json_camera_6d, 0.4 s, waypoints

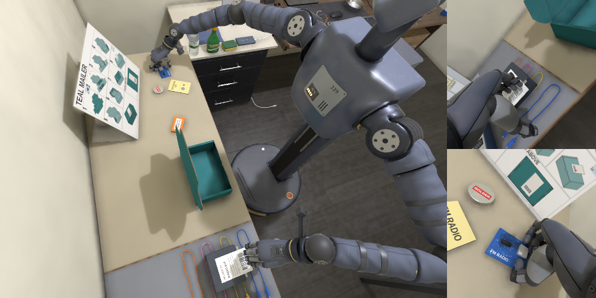R -333 -424 1195, -12 43 89, -89 35 -28, 20, tips 17 23 106, 17 71 107, 6 43 74, -10 40 66, -21 39 59. L 129 336 756, -11 44 89, 99 -1 12, 83, tips 15 2 125, 21 -96 125, 4 -96 125, -12 -97 122, -27 -97 106. Base. Camera 1747, 12 -43 -90
{"right": {"position": [-0.333, -0.424, 1.195], "rotation": [0.434, 0.831, -0.347, -0.893, 0.348, -0.284], "gripper": 0.020, "thumb": [0.017, 0.023, 0.106], "index": [0.017, 0.071, 0.107], "middle": [0.006, 0.043, 0.074], "ring": [-0.010, 0.040, 0.066], "little": [-0.021, 0.039, 0.059]}, "left": {"position": [0.129, 0.336, 0.756], "rotation": [-0.061, -0.899, 0.433, 0.992, -0.009, 0.123], "gripper": 0.083, "thumb": [0.015, 0.002, 0.125], "index": [0.021, -0.096, 0.125], "middle": [0.004, -0.096, 0.125], "ring": [-0.012, -0.097, 0.122], "little": [-0.027, -0.097, 0.106]}, "base": [0.000, 0.000, 0.000]}

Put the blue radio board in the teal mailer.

{"right": {"position": [-0.333, -0.424, 1.196], "rotation": [0.435, 0.832, -0.345, -0.893, 0.350, -0.283], "gripper": 0.014, "thumb": [0.018, 0.027, 0.106], "index": [0.017, 0.067, 0.108], "middle": [0.006, 0.043, 0.074], "ring": [-0.010, 0.040, 0.065], "little": [-0.021, 0.039, 0.058]}, "left": {"position": [0.129, 0.336, 0.756], "rotation": [-0.061, -0.899, 0.433, 0.992, -0.009, 0.122], "gripper": 0.083, "thumb": [0.015, 0.003, 0.125], "index": [0.021, -0.096, 0.125], "middle": [0.004, -0.096, 0.125], "ring": [-0.012, -0.097, 0.122], "little": [-0.027, -0.097, 0.106]}, "base": [0.000, 0.000, 0.000]}
